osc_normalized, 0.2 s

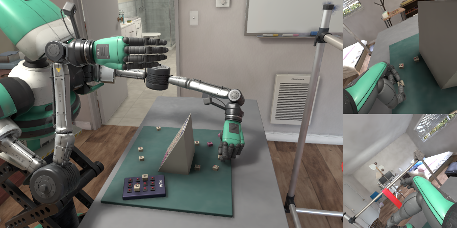R 498 8 440, 55 83 -13, 84 -53 15, 96, tips 15 -12 123, 21 106 124, 4 106 125, -13 107 122, -28 104 102. L 645 195 16, -23 -9 -97, -39 92 0, 5, tips 18 -31 107, 18 -60 108, 7 -43 74, -10 -40 66, -21 -39 59. Camera 837 -592 575, -39 81 -43, 91 42 -4

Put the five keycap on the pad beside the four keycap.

[0.000, 0.000, 0.000, 0.000, 0.000, 0.000, -1.00, 0.000, 0.000, 0.000, 0.000, 0.000, 0.000, 0.000, 0.000, 0.000, 0.000, 0.000, 0.000, 0.000, 0.000, 0.000, 0.001, 0.000, 0.006, 0.000, 0.000, 0.000, 0.96, 0.003, -0.016, -0.011, 0.004, 0.019, -0.006, 0.000, -0.001, -0.017, 0.000, 0.000, -0.019, 0.002, -0.001, -0.017]
